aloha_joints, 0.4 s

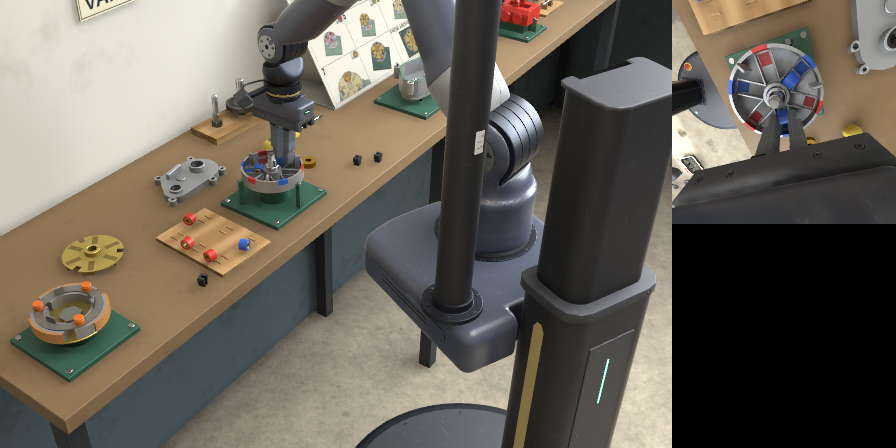R joints -22 39 96 5 45 -95, 450 172 83, -2 6 -100, 91 40 1, 14. Torso joints 526. Base. Camera -786 745 894, 71 -39 -58, -49 -87 -1
[-0.382, 0.679, 1.667, 0.086, 0.793, -1.665, 0.13, 0.526, 0.000, 0.000, 0.000]

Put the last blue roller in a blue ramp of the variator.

[-0.382, 0.674, 1.665, 0.085, 0.802, -1.663, 0.27, 0.526, 0.000, 0.000, 0.000]
